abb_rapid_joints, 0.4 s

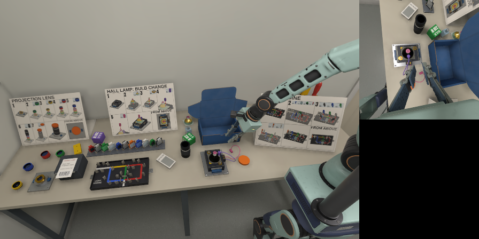R joints -41 11 7 134 8 12 -59, 317 337 178, 23 33 -92, 95 12 28, 23. Torso joints 440. Base. Camera -296 610 896, 73 -3 -68, -10 -99 -5
MoveAbsJ [-41.3,11.1,6.8,133.8,8.0,12.0,-59.3], vmax, fine, tool0;
g_MoveTo 23.4;
Set_torso [440.0];
Set_base [0.0,0.0,0.0];

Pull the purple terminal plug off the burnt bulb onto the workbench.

MoveAbsJ [-7.6,18.9,32.6,131.1,37.9,17.9,-102.5], vmax, fine, tool0;
Set_base [-0.1,0.1,0.0];
